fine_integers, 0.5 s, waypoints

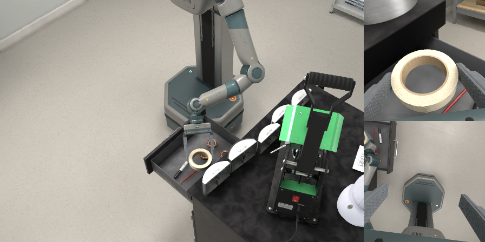R 519 59 927, 0 0 -100, 0 -100 0, 128. L 617 571 155, 56 62 -55, 74 -67 0, 111. Camera 1329 1315 1767, -40 -47 -79, -70 71 -7
51902,5872,92676,31412,2,-43,12800,61707,57055,15547,-22537,-10078,-12198,11112

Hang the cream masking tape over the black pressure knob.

51956,5938,98517,31421,-4,-12,12800,61765,57059,21324,-22519,-10083,-12213,9300
